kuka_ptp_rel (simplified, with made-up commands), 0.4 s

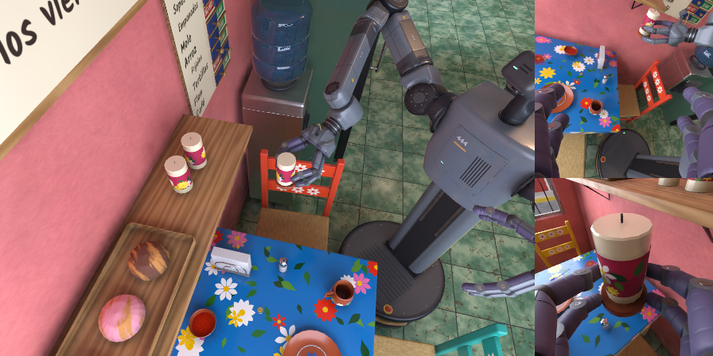R joints 30 120 -23 140 -121 27 -25, 577 -279 486, 88 13 -45, 15 -99 0, 48, tips 22 -34 175, 22 34 175, -22 39 176, -22 -40 176. L joints 4 65 37 129 -61 90 -88, 398 201 620, 32 -72 -62, -73 -61 32, 151, tips 22 88 176, 22 -88 176, -22 -88 176, -22 88 176. Torso joints 726. Camera 950 202 1302, -30 -50 -81, -85 52 0

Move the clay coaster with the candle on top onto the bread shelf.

R: PTP_REL {A1 7.99, A2 11.99, A3 -3.97, A4 -2.20, A5 22.07, A6 -4.43, A7 -14.17}
R: GRIP(33.7)
L: PTP_REL {A1 0.04, A2 0.15, A3 -0.12, A4 0.12, A5 -0.01, A6 -0.18, A7 0.11}
